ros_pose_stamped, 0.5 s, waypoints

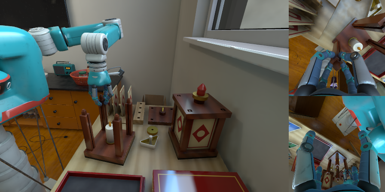R 245 -66 343, 0 0 -100, -9 100 0, 126, tips 0 -73 123, 72 0 123, 0 72 123, -72 0 123. L 369 218 170, -1 -1 -100, 99 11 -1, 18, tips 0 15 123, 16 0 123, 0 -16 123, -15 0 123. Base. Camera 685 -179 427, -30 85 -43, 94 34 2
right_pose: {position: {x: 0.2449, y: -0.0662, z: 0.3425}, orientation: {x: 0.046, y: -0.999, z: 0.000, w: 0.002}}
right_gripper: {position: 0.1261}
right_thumb: {thumb_x: 0.0000, thumb_y: -0.0726, thumb_z: 0.1232}
right_index: {index_x: 0.0724, index_y: 0.0000, index_z: 0.1233}
right_middle: {middle_x: 0.0000, middle_y: 0.0724, middle_z: 0.1233}
right_ring: {ring_x: -0.0724, ring_y: 0.0000, ring_z: 0.1233}
left_pose: {position: {x: 0.3688, y: 0.2180, z: 0.1705}, orientation: {x: -0.667, y: -0.745, z: 0.005, w: 0.000}}
left_gripper: {position: 0.0177}
left_thumb: {thumb_x: 0.0000, thumb_y: 0.0152, thumb_z: 0.1229}
left_index: {index_x: 0.0159, index_y: 0.0000, index_z: 0.1227}
left_middle: {middle_x: 0.0000, middle_y: -0.0159, middle_z: 0.1231}
left_ring: {ring_x: -0.0153, ring_y: 0.0000, ring_z: 0.1230}
base: {forward: 0.0000, left: 0.0000, turn_left: 0.000}

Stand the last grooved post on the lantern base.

right_pose: {position: {x: 0.2449, y: -0.0661, z: 0.3431}, orientation: {x: 0.046, y: -0.999, z: 0.001, w: 0.002}}
left_pose: {position: {x: 0.3689, y: 0.2183, z: 0.1697}, orientation: {x: -0.664, y: -0.748, z: 0.004, w: -0.001}}
left_gripper: {position: 0.0327}
left_thumb: {thumb_x: 0.0000, thumb_y: 0.0229, thumb_z: 0.1230}
left_index: {index_x: 0.0224, index_y: 0.0000, index_z: 0.1227}
left_middle: {middle_x: 0.0000, middle_y: -0.0235, middle_z: 0.1231}
left_ring: {ring_x: -0.0229, ring_y: 0.0000, ring_z: 0.1230}
